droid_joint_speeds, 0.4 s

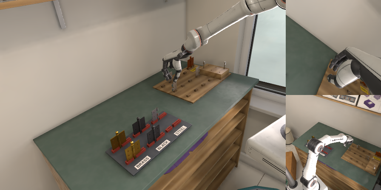R joints -10 19 105 4 18 -15, 709 139 131, 7 1 -100, 97 23 7, 23, tips 22 44 176, 34 88 178, 9 88 178, -14 57 94, -30 56 85. Torso joints 526. Base. Camera -154 782 671, 76 -39 -51, -51 -85 -11

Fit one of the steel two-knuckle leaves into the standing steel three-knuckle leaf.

[0.19, 0.14, -0.16, 0.42, 0.07, -0.58, 0.83, 0.000, 0.000, 0.000, 0.000, 0.000, 0.000, 0.000, 0.000, 0.000, 0.000, 0.000, 0.000, 0.000, 0.000, 0.000, 0.000, 0.000, 0.000, 0.000]
